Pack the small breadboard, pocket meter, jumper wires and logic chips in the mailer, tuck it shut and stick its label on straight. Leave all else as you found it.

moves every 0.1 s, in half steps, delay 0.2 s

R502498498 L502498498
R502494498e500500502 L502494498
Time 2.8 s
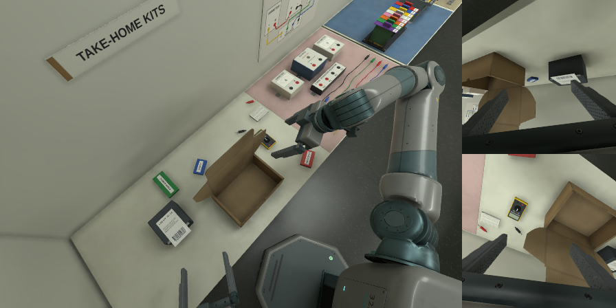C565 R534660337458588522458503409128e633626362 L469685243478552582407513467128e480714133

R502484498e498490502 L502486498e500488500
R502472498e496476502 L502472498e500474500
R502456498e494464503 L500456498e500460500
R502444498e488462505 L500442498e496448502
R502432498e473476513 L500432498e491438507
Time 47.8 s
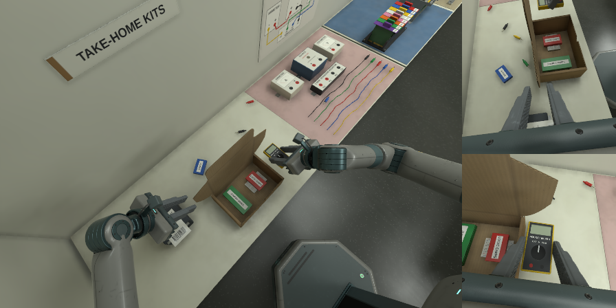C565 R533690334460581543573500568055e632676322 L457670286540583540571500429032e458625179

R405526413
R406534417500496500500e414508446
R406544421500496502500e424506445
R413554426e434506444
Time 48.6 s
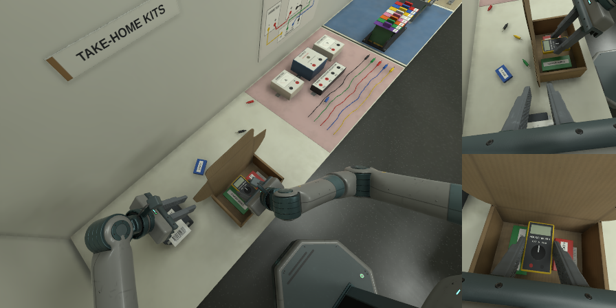C565 R500702305459582541571500571055e602680303 L457671286540583540571500429032e458625179

R489538489
R498522496
hold
R502500500
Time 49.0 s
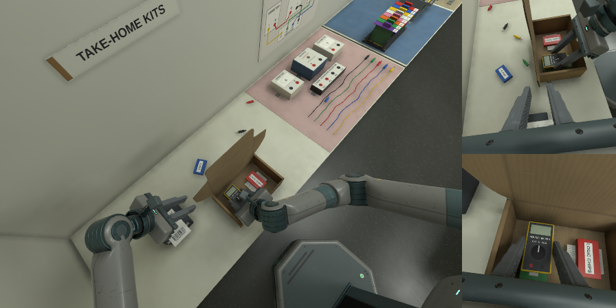C565 R494711300459581541570500571055e599681297 L457671286540583540571500429032e458625179

hold
hold
R502498500500500500513
hold
hold
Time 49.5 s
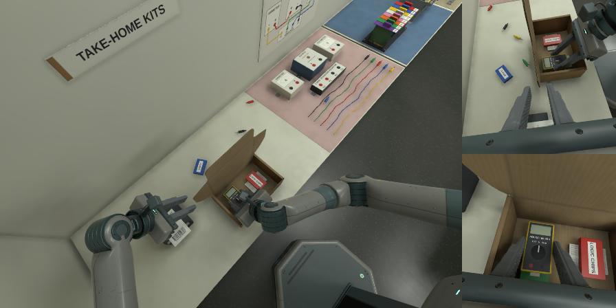C565 R493712299459581541570500571055e599682297 L457670286540583540571500429032e458625179

hold
R506476503500498500500
R511438509500492500500
R520408520500480500500
R531398529500468500500
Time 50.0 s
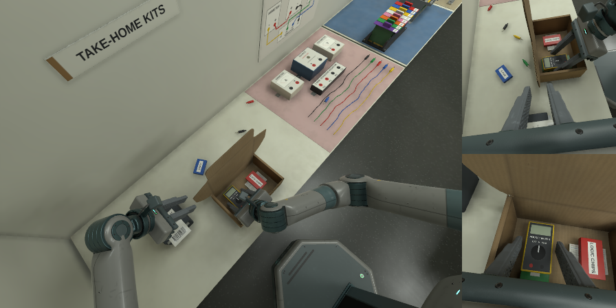C565 R493712299459581541570500571068e599682297 L457671286540583540571500429032e458625179

R542408538500460498500e541462589
R549420546500454498500
R553430549500454498495
R557440551500452498500
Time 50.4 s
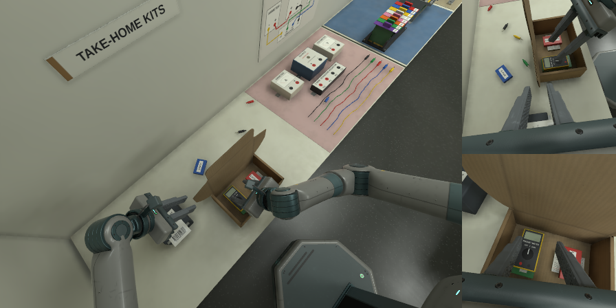C565 R498696304453581534558500582068e602677307 L457671286540583540571500429032e458625179

R557442553500454500493
R560446557500452500500
R558448557500454498494
R558450559500452498500
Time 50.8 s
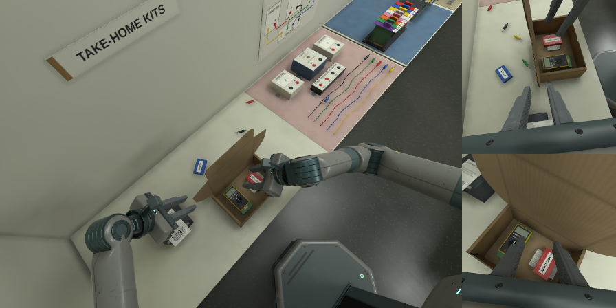C565 R507685313446582520533499594056e614670323 L457671286540583540571500429032e458625179

R554450557498452498493
R552448559498452500500
R548446560498454500494
R544444560500454500500
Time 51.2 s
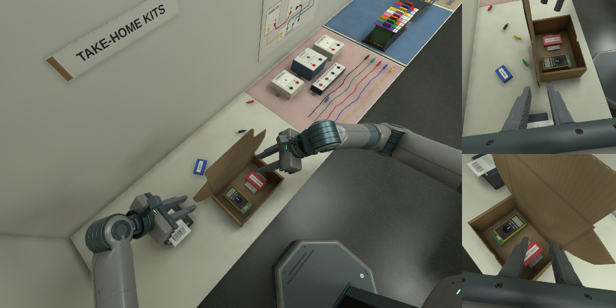C565 R516676323444582504505499600043e628661335 L457670286540583540571500429032e458625179

R538444563500454498495
R534444565500452500500
R529448568500452500500
R527454572500452500500
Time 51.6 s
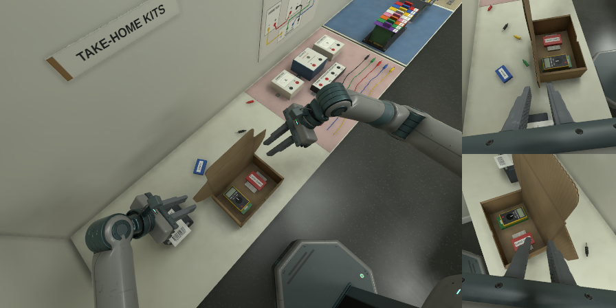C565 R524667333445583488477499597032e637650344 L457670286540583540571500429032e458625179

R521464576500454500500
R518480579500456500500
R511504569500460500500
R501528552500466500500
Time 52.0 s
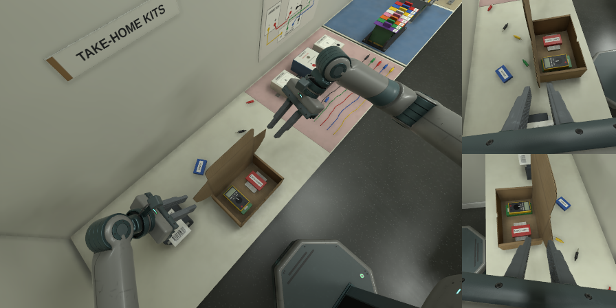C565 R528659346451583472450500587032e637640349 L457670286540583540571500429032e458625179

R491552527502474500500
R480564506502484500500
R479556490502490500500
R487534489
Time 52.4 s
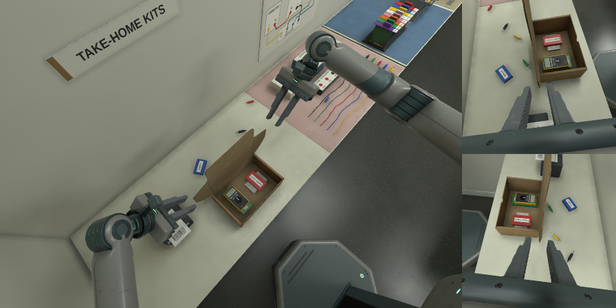C565 R529663356458582461432500574032e630636350 L457671286539583540571500429032e458625179

hold
hold
hold
R493518491502500500495 L511518509500500500495
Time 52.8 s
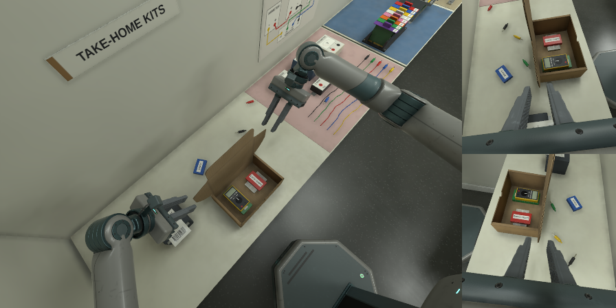C565 R526670355460583460429500570032e627639348 L457670286540583540571500429032e458625179

R482538480502500500491 L520538518500500500491
R475554472 L529552525e511524527
R475552474500502500497 L529552525500500500497e511522527
R482542478 L524542522
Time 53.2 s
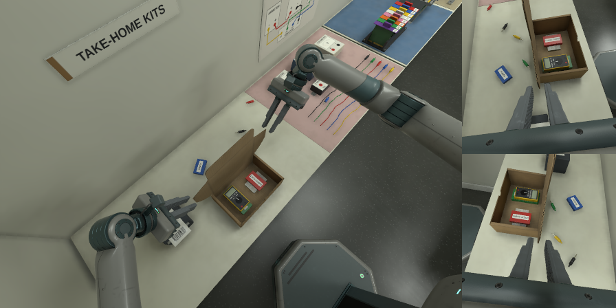C565 R525673354460583461429500570023e626640347 L458673287540583540571500429023e459627180

R488530481 L517530514
R495518488 L511516507
hold
R500500498
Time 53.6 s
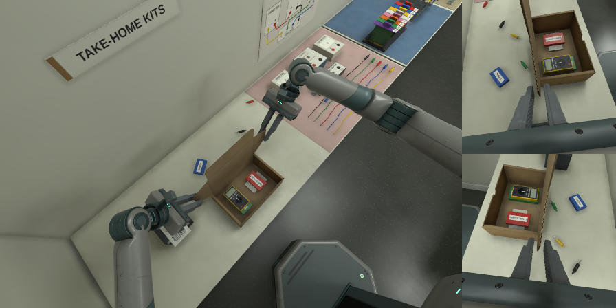C565 R521681350460583461430500571020e625645345 L462681292540583540571500429020e460630183

hold
R500496498500500500480 L502498500500500500480
R502496498
hold
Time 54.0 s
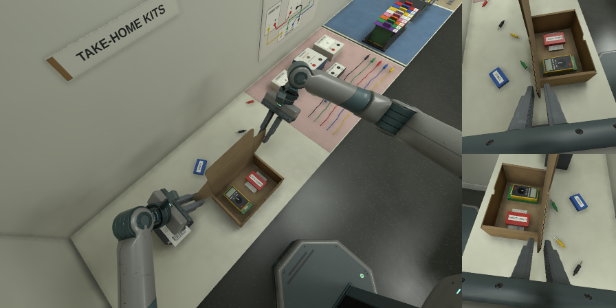C565 R520682350460583461430500571020e624645344 L462682292540583540571500429020e460631183

R502498500
L502498498
hold
hold
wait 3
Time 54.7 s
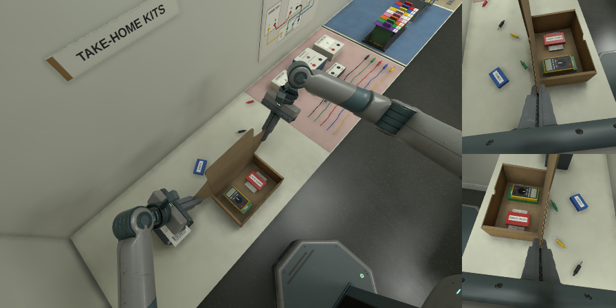C565 R520682350460583461429500571002e624645344 L462682292540583540571500429002e460631183

L504498500
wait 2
R505498493500516500500 L508498495500486500500
R509498487500532500500 L513498491500470500500
R514498483502542500500 L519498486500458500500
R514498479500546500500 L521498486500454500500
R512498479500546500500 L521498488498454500500
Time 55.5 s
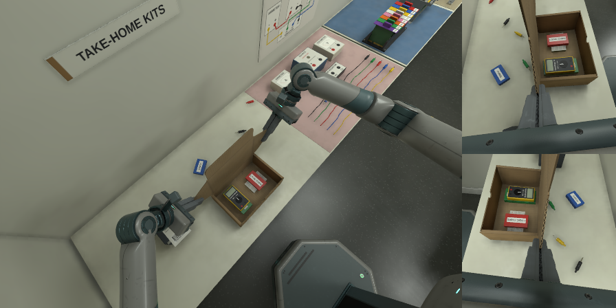C565 R521682349456583465438500578002e627647344 L463682291535583544578500437002e460631180

R508500479500546500500 L521500490498454500500
R508498479500546500500 L521500492498454500500
R508500477500546500500 L523500492498454500500
R506500477500546498500 L524500494498454500500e501504488
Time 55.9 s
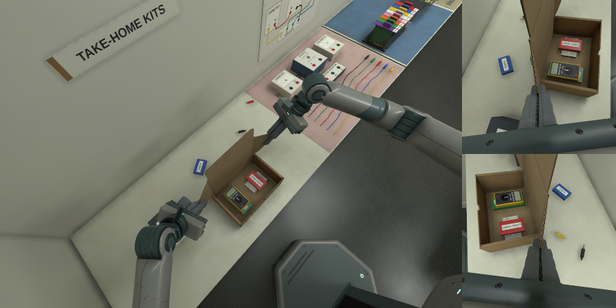C565 R523682346448583479462499592002e637652343 L467682289521583552592501461002e460633170

R504500478500544500500 L524500496498454500500e502506496
R502500478500544500500 L522500498500456500500e502508504
R502500476500544500500 L522500498500456500500
R500500476502544500500 L522500500500456500500
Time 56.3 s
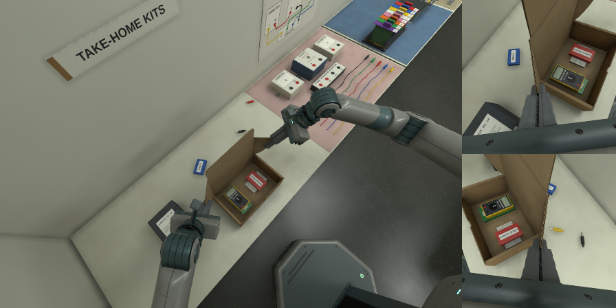C565 R524682342444583494489499599002e641656340 L470682288506582556599501489002e460634166

R500502476502544502500 L524500500502454500500
R498502476502544502500 L524502502502456502500
R498502476502544504500 L524502502502456502500
R496502476502544504500 L522502504504456502500
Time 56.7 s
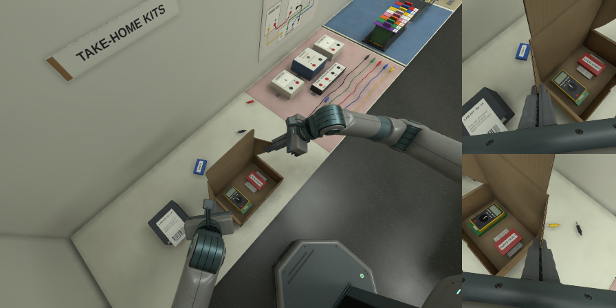C565 R524682339443582511517499599002e640661337 L474682288489582557599501517002e461637167

R496504476503544506500 L523504506504456502500
R496504476505544508500 L523504506506456503500
R496506476505544510500 L523506506508456503500
R496508476505542512500 L522506504511458505500
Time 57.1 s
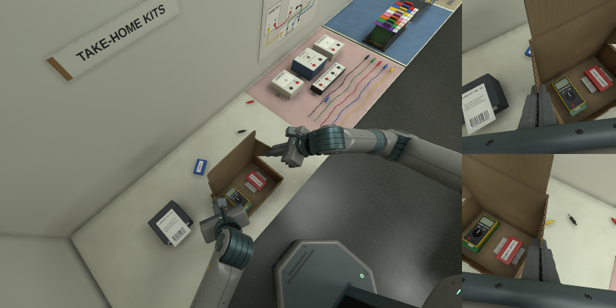C565 R523683335446580528543498590002e634667331 L478683289473580554590502543002e465644174

R496510476507540513500 L522508504515458507500
R498514478512536519500 L522512500519464512500
R502518478516528525500 L522518496524470516500e540554514
R508524481523518528500e542544456 L521522492528482523500e535552487
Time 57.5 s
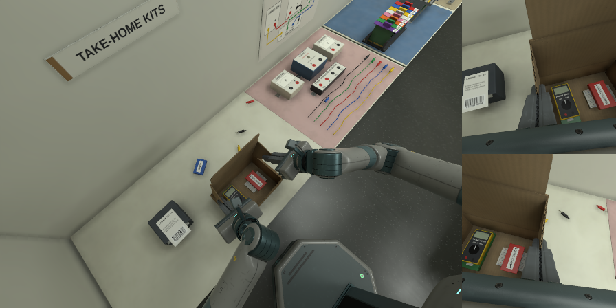C565 R522684331450574544565499576002e628675323 L481684290456574551576501565002e470652183

R512526483527510530500e565540462 L517526488531490527500
R515530487531504531500e577536465 L515528489531498529500
R515530489533500531500 L513528487531502531500
R515530493535494527500 L509528487527506534500
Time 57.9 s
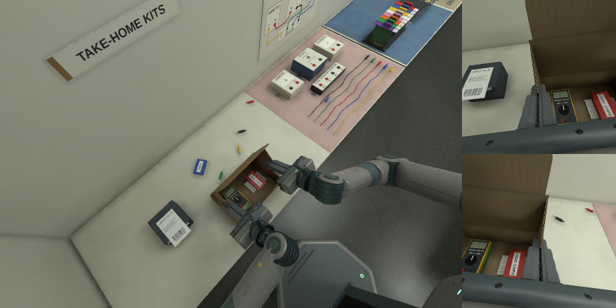C565 R523688328443557560573501568002e633683314 L484688289440557557569499573002e477662182

R513530493532492523500 L507528487523508532500
R510520495524492516500 L505518489516506523500
R506510497513496507522
hold
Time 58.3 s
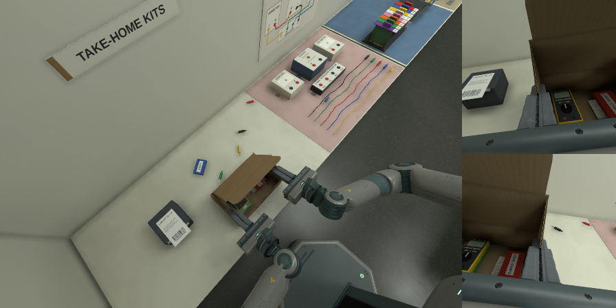C565 R525693327433534566571500571002e648687309 L486693287434534567571501570002e482669173

R502500500
hold
R504496496
R515490487
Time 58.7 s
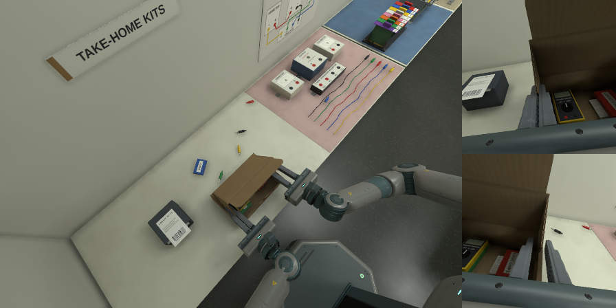C565 R526694326432531567570498572024e651688307 L486694286433531568572501570002e483671171

R529484471
R544482458495494492500e527492507
R552480451492484483500e531480527
R550482459488476475500e529462551
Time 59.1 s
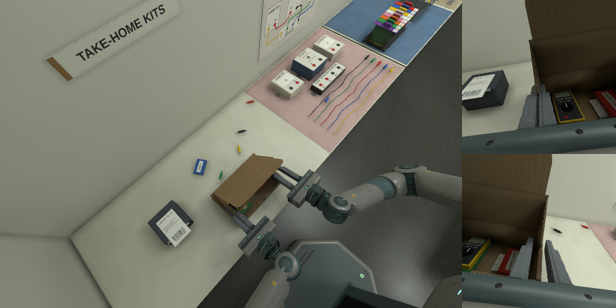C565 R528693324432531567570498572024e652688307 L486694286433531568572501570002e483671171

R543484466487472471500e524454564
R536484474485468469500
R534482481485466469500
R533480487485464471500
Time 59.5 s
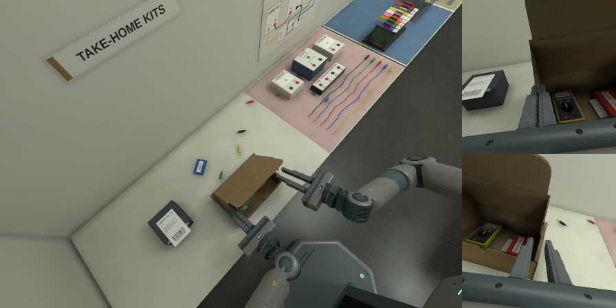C565 R537689317429545555559494581024e658684313 L486694286433531568572501570002e483671171

R533476491485464473500
R528472497486464475500
R526470504486462475500
R521466508486460477500
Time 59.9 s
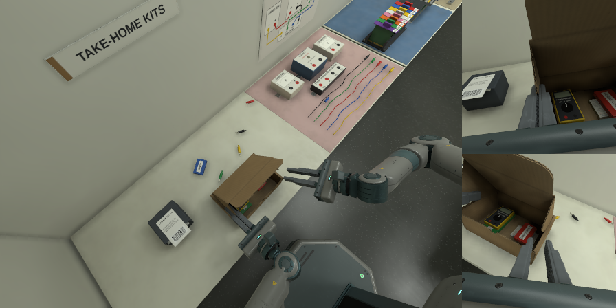C565 R542686314429561535539493592024e662671327 L486694286433531568572501570002e483671171

R517464510486460477500
R513462511486458479500
R507460513488458481500
R503460514489456485500
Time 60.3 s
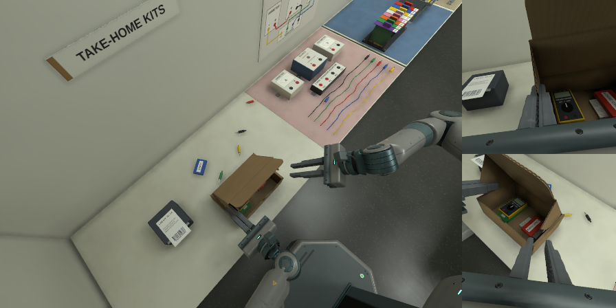C565 R546681316433573514516497599024e666654339 L486694286433531568572501570002e483671171

R499458514491456487500
R497458514493456487500
R493456515495454488500
R491458513497454490500
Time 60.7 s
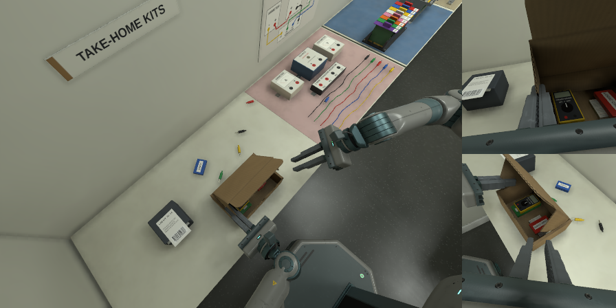C565 R546674319439579492490502600024e667640347 L486694286433531568572501570002e483671171

R489458511499454492504
R485458509501454494500
R483458510505454493505
R479460510508454495500
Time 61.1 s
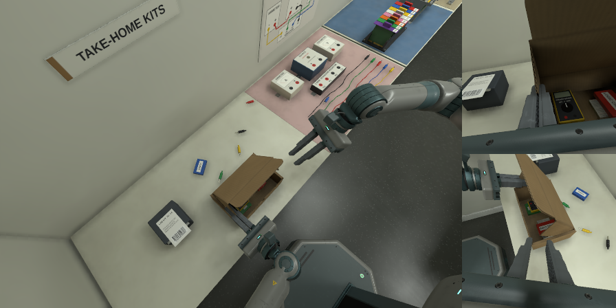C565 R545667322448582475464505593028e662632351 L486694286433531568572501570002e483671171

R475460510510454495509
R463454510512458497500
R448444507512464499513
R423438497510476499500
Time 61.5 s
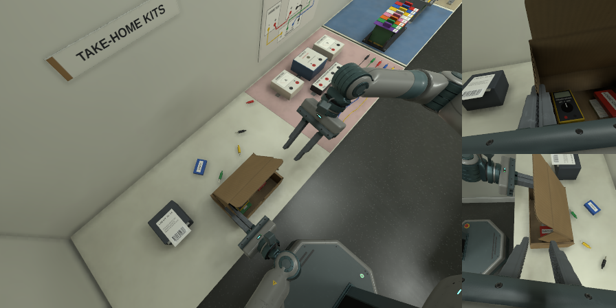C565 R541660324459585466440503580042e651628354 L486694286433531568572501570002e483671171

R402440483506488499513
R386454463
R382474445502500500504
R389498428e387492473
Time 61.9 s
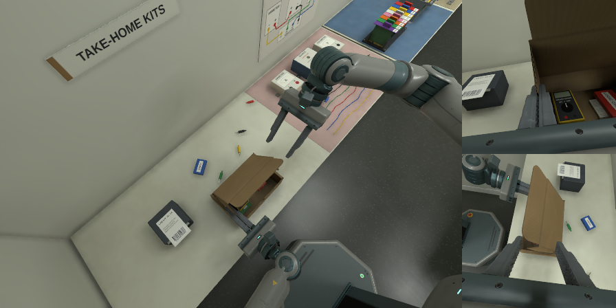C565 R527651323465587464429500571068e633622354 L486694286433531568572501570002e483671171

R400518421
R423530429
R446534443
R473524464
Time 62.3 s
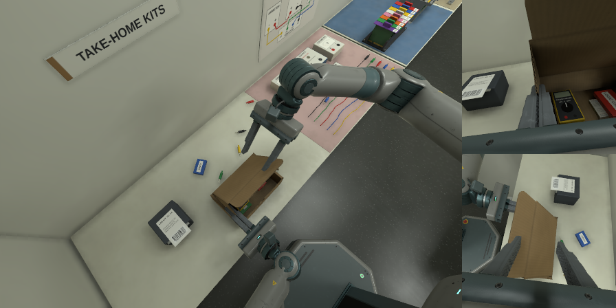C565 R510650314465587465429500570072e612620350 L486694286433531568572501570002e483671171

hold
hold
hold
hold
